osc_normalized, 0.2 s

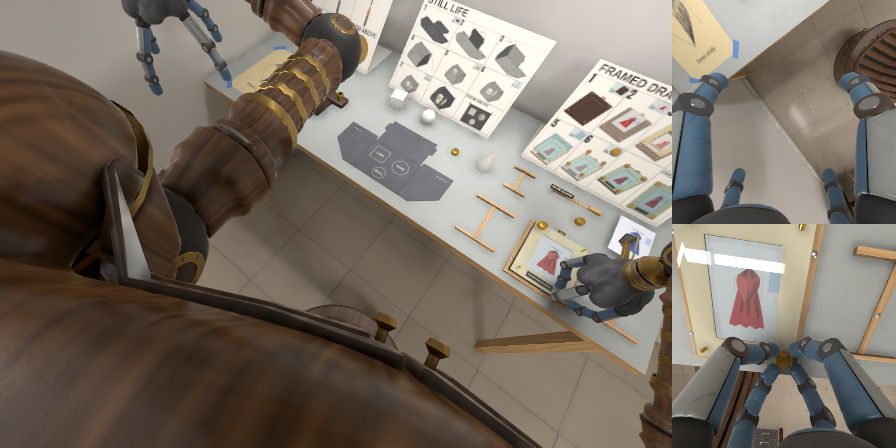R 483 -435 35, 0 0 -100, -77 -64 0, 29, tips 0 -24 178, 24 -1 179, 1 25 179, -24 1 179. L 501 639 317, 0 0 -100, 0 -100 0, 195, tips 0 110 179, 110 0 179, 0 -110 179, -110 0 179. Base. Camera 90 27 745, 38 20 -90, 45 -89 0

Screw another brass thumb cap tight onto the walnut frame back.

[-0.008, 0.002, 0.009, 0.001, 0.001, 0.007, 0.66, 0.000, -0.021, 0.000, 0.022, 0.006, 0.002, -0.005, 0.012, 0.000, -0.019, -0.002, -0.003, 0.000, 0.000, 0.000, 0.000, 0.000, 0.000, -1.00, 0.000, 0.000, 0.000, 0.000, 0.000, 0.000, 0.000, 0.000, 0.000, 0.000, 0.000, 0.000, 0.000, 0.000, 0.000]
